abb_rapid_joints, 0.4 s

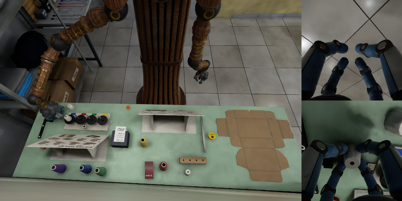R joints 87 68 -110 56 81 -62 -77, 451 -836 787, -1 0 -100, 60 80 0, 35, tips 0 -26 179, 28 0 179, 0 28 179, -27 0 179. L joints 91 -1 50 50 1 -50 -51, -177 441 426, 0 0 -100, 0 -100 0, 30, tips 0 24 178, 25 0 179, 0 -25 179, -25 0 179. Torso joints 475. Base. Camera 908 17 1975, -46 -7 -89, -6 100 -5
T_ROB_R: MoveAbsJ [87.0,68.1,-110.1,56.4,81.1,-62.1,-77.4], vmax, fine, tool0;
T_ROB_R: g_MoveTo 34.9;
T_ROB_R: Set_thumb [0.0,-26.3,179.2];
T_ROB_R: Set_index [27.6,-0.1,179.1];
T_ROB_R: Set_middle [-0.1,28.2,179.2];
T_ROB_R: Set_ring [-27.4,0.4,179.0];
T_ROB_L: MoveAbsJ [90.6,-0.7,50.2,50.3,0.5,-49.9,-51.1], vmax, fine, tool0;
T_ROB_L: g_MoveTo 29.5;
T_ROB_L: Set_thumb [0.0,24.4,178.4];
T_ROB_L: Set_index [24.6,0.0,178.7];
T_ROB_L: Set_middle [0.0,-24.7,178.8];
T_ROB_L: Set_ring [-24.5,-0.1,178.7];
Set_torso [474.6];
Set_base [0.0,0.0,0.0];

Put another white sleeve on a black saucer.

T_ROB_R: MoveAbsJ [87.7,68.9,-109.9,58.2,81.0,-63.0,-76.6], vmax, fine, tool0;
T_ROB_R: g_MoveTo 16.4;
T_ROB_R: Set_thumb [0.0,-2.9,164.8];
T_ROB_R: Set_index [-5.8,-0.3,158.5];
T_ROB_R: Set_middle [0.0,-5.8,158.3];
T_ROB_R: Set_ring [5.6,0.3,158.4];
T_ROB_L: MoveAbsJ [90.6,-0.6,50.3,50.2,0.4,-49.9,-51.2], vmax, fine, tool0;
T_ROB_L: g_MoveTo 30.2;
T_ROB_L: Set_thumb [0.0,25.3,178.3];
T_ROB_L: Set_ring [-24.6,-0.1,178.7];
Set_base [0.0,-0.1,0.0];
